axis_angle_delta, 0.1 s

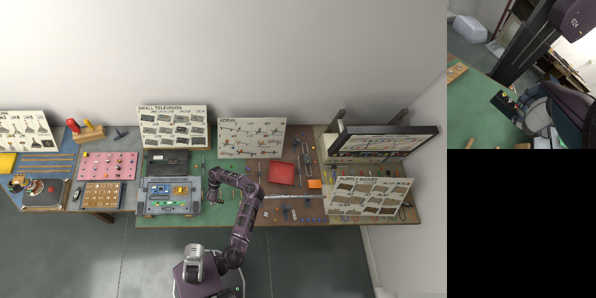R 417 -200 876, 0 0 -100, -85 53 0, 12, tips 13 28 103, 20 53 105, 5 52 104, -8 34 48, -18 34 44. Base. Camera -11 -77 2472, 40 -16 -90, -34 -94 1

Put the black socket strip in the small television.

position: 0.8 1.8 1.3; rotation: 0.00 0.05 -1.00 10.4; gripper: 0.0; thumb: 0.2 2.2 -0.9; index: -0.2 -1.2 -0.4; middle: 0.0 -1.2 -0.5; ring: -0.1 0.1 -0.1; little: 0.0 0.0 0.0
base: 0.0 0.0 0.0
